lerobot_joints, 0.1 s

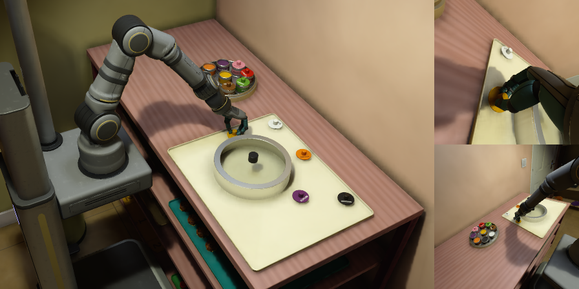R joints -8 21 -9 122 -72 13 94, 501 -38 25, 0 0 -100, 90 -44 0, 12, tips 13 25 105, 18 51 105, 4 49 105. Torso joints 525. Base. Camera -244 -1098 1141, 40 62 -67, 86 -50 5
{"j1.pos": -8.2, "j2.pos": 21.0, "j3.pos": -9.5, "j4.pos": 121.6, "j5.pos": -72.2, "j6.pos": 12.9, "j7.pos": 94.4, "grip.pos": 15, "thumb_x.pos": 12.8, "thumb_y.pos": 24.9, "thumb_z.pos": 104.6, "index_x.pos": 17.7, "index_y.pos": 51.1, "index_z.pos": 105.5, "middle_x.pos": 3.8, "middle_y.pos": 49.0, "middle_z.pos": 105.4, "t1.pos": 525.0, "forward.pos": 0.0, "left.pos": 0.0, "turn_left.pos": 0.0}

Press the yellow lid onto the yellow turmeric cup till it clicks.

{"j1.pos": -8.3, "j2.pos": 21.2, "j3.pos": -9.5, "j4.pos": 121.6, "j5.pos": -72.2, "j6.pos": 12.9, "j7.pos": 94.5, "grip.pos": 14, "thumb_x.pos": 12.7, "thumb_y.pos": 23.7, "thumb_z.pos": 104.5, "index_x.pos": 17.7, "index_y.pos": 46.1, "index_z.pos": 105.5, "middle_x.pos": 2.8, "middle_y.pos": 49.5, "middle_z.pos": 105.3, "t1.pos": 525.0, "forward.pos": 0.0, "left.pos": -0.1, "turn_left.pos": 0.0}
